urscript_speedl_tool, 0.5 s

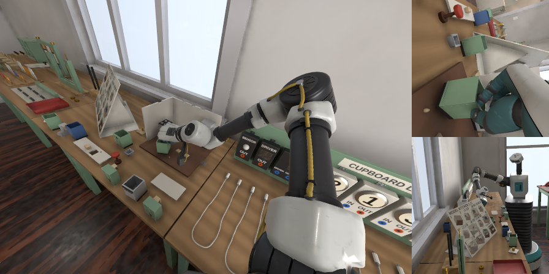R -119 417 485, -10 81 58, -97 -20 12, 0, tips 15 41 124, 16 55 125, 6 44 71, -10 40 63, -21 39 57. Base. Head -45 30. Camera 503, 8 61 79, 99 -13 0

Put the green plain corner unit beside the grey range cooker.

speedl(in_tool([-0.112, -0.046, 0.012, 0.17, -0.07, 0.25]), a=5)
rq_move(255)
set_thumb([0.000, 0.000, 0.000])
set_index([0.000, 0.000, 0.000])
set_middle([0.000, 0.000, -0.008])
set_ring([0.000, 0.000, -0.006])
set_little([-0.001, 0.001, -0.005])
set_base([0.000, 0.000, 0.000])
set_head([0.00, 0.00])
